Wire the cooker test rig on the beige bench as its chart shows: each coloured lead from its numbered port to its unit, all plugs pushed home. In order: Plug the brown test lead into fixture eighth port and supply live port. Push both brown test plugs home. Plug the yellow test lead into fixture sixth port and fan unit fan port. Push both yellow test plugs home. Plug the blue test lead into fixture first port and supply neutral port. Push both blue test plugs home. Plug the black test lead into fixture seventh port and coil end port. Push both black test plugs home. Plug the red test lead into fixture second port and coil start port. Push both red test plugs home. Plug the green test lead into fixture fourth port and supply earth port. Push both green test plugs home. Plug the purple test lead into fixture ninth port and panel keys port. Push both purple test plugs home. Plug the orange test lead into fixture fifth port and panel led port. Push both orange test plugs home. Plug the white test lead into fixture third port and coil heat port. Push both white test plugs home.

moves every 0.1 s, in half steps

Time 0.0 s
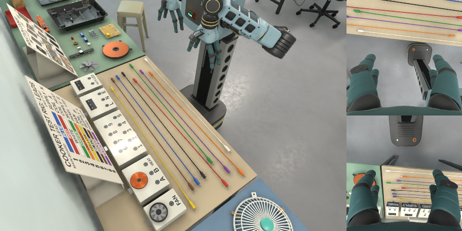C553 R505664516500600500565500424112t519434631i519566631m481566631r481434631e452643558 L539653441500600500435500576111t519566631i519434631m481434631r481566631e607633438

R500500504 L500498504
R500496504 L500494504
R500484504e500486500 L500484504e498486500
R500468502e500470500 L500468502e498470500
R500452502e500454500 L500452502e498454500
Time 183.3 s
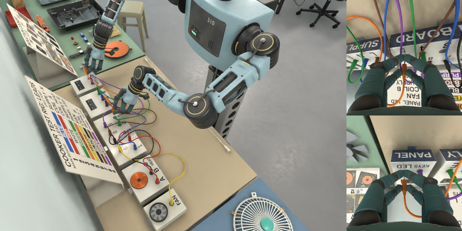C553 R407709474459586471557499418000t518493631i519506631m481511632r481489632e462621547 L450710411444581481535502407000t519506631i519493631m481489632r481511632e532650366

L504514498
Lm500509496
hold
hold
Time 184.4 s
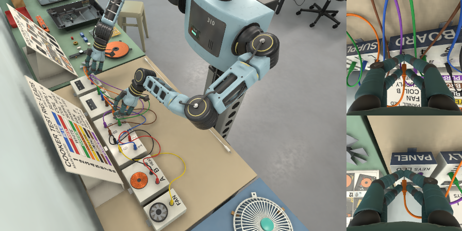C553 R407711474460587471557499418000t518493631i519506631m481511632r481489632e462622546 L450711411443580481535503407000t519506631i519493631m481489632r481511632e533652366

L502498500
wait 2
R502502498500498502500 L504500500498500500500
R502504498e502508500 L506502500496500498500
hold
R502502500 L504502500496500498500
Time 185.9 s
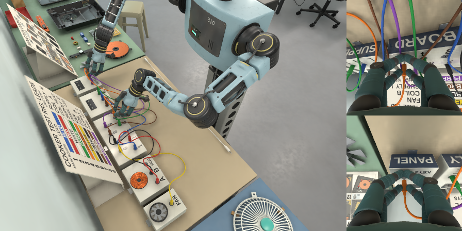C553 R407713474459586470558499418000t518493631i519506631m481511632r481489632e461623545 L450713411444580479535500406000t519506631i519494630m481489632r481511632e532652368

L504504500500500498500
R502502500502500496500t500505498i500492496m500489496r500511496 L504504500504500492500t500495498i500507497m500511496r500488495
R502502500504500494500t500506498i500491496r500512495 L504506500506500486500m500512496
R502504500508500490500m500489495 L504506500508500480500m500512495
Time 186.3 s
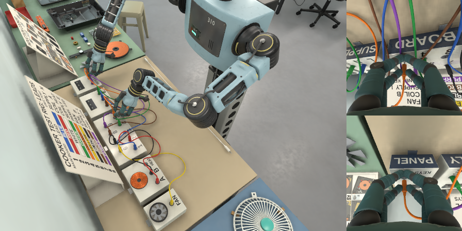C553 R407713474461587471557499418000t518494631i519505631m481511632r481489632e461623545 L450713411447582480536500407000t519506631i519494630m481489632r481511632e532652368

R502504498508500488500 L504506498508500478500i500507497
R502504498508500488500 L502508498508502476500
R500504498508500490500 L500508498508502478500
R502502498506500492500 L502506498506500484500t500495498m500508497
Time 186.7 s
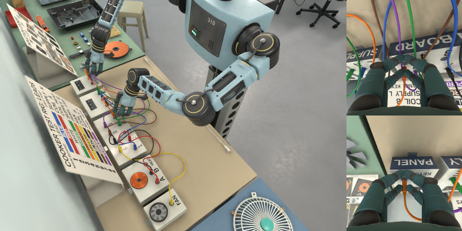C553 R407714474466590475557499418000t518494631i519506631m481511631r481489632e459623543 L451714411457589484535500406000t519506631i519494630m481493630r481506630e530651369

hold
R502502498
hold
Li500508497
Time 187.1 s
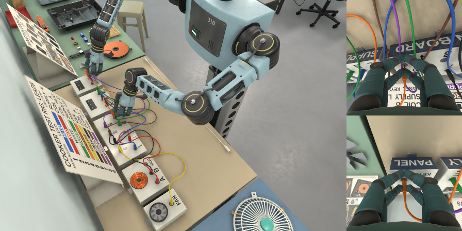C553 R407714474467591476557499418000t518494631i519506631m481511631r481490631e459623542 L451714411460590485536500407000t519506631i519494630m481493631r481506630e530651370

hold
hold
L502502498t500496498i500506497m500506497r500494497
L502500498500500498500t500502499i500499499m500500499r500501499
L498496496502500494500t500509500i500492500m500493500r500508500
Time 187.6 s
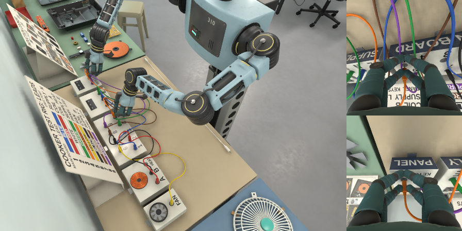C553 R407714474467591476557499418000t518494631i519506631m481511631r481490631e459623542 L451714411461591485536500407000t519507630i519493630m481492630r481507630e530651370

L492492494504500488500t500510501i500490501m500491501r500510501
L488486494506500482500t500508501i500490501m500490501r500511501
L490484496506500480500i500494501m500492501r500506501
L494486498m500497500
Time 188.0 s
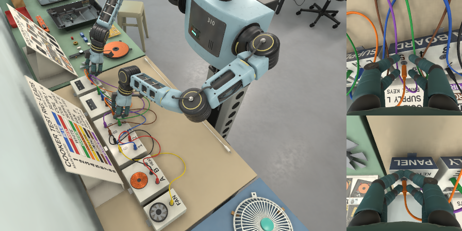C553 R407714474468591476557499418000t518494631i519506631m481511631r481490631e459623542 L449713410469594488536500407016t519516631i519484631m481483631r481517631e528649371

L498492500
Lm500501500
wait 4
L504500498
hold
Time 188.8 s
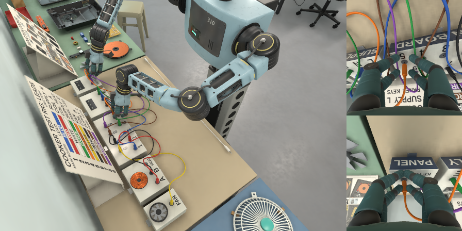C553 R407714474468591476557499418000t518494631i519506631m481511631r481490631e459623542 L449712410471595488536500407017t519517631i519483631m481483631r481517631e527648372

hold
L502500500
L502500500
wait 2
L500500498
L498500496
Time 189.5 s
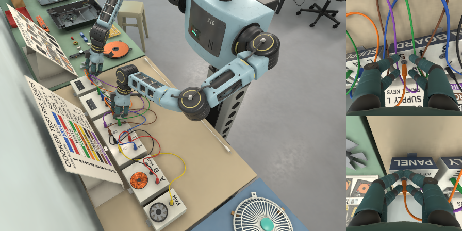C553 R407714474468591476557499418000t518494631i519506631m481511631r481490631e459623542 L449712410471595488536499407017t519517631i519483631m481483631r481517631e527649372

hold
hold
hold
hold
Lt500495500i500505500m500505500r500495500
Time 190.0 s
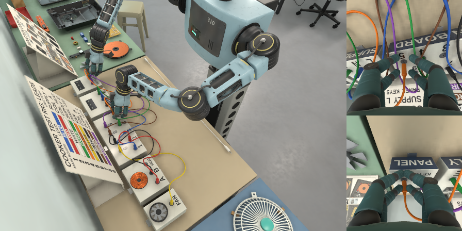C553 R407714474468591476557499418000t518494631i519506631m481511631r481490631e459623542 L449712410471595488536500407017t519517631i519483631m481483631r481517631e527648372

hold
Lt500495500i500505500m500505500r500495500
Lt500495500i500505500m500505500r500495500
Lt500495500i500505500m500501500r500499500
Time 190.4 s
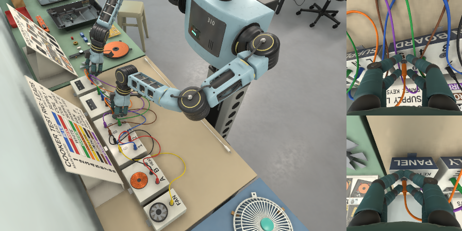C553 R407714474468591476557499418000t518494631i519506631m481511631r481490631e459623542 L449712410471595488536500407004t519510631i519489631m481488632r481513632e527648372

Lt500495500i500505500
Lt500494500i500506500r500500499
Lt500495500i500506500
Lt500494500i500506500
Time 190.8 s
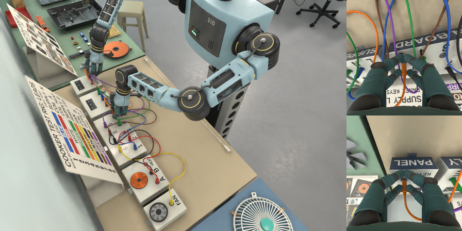C553 R407714474468591476557499418000t518494631i519506631m481511631r481490631e459623542 L449712410471595488536499407000t519505632i519493632m481487632r481514631e527648372

Lt500496499i500506499m500502499
L504498500t500494497i500509496m500508497r500493498
Lt500491495i500514493m500512495r500488496
L506500500m500512496
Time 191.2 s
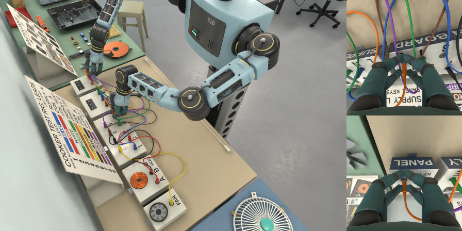C553 R407714474468591476557499418000t518494631i519506631m481511631r481490631e459623542 L449712410471595488536500407000t519504632i519493633m481489631r481512631e527648372

L506502502m500511496
L506504502
L506506500i500513494
L504506500
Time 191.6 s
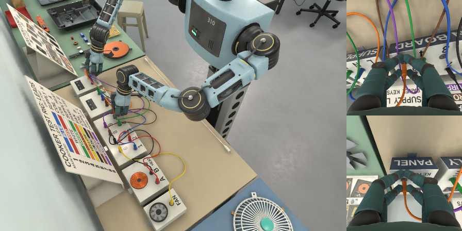C553 R407714474468591476557499418000t518494631i519506631m481511631r481490631e459623542 L449713410471595488536500407000t519504632i519493633m481489631r481512631e527649372

hold
hold
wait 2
Rt500504498i500493496m500490496r500510496 Lt500493497i500511495m500509497r500491497
Rt500498499i500500498m500496498r500503498 Lt500501498i500503496m500503498r500497498
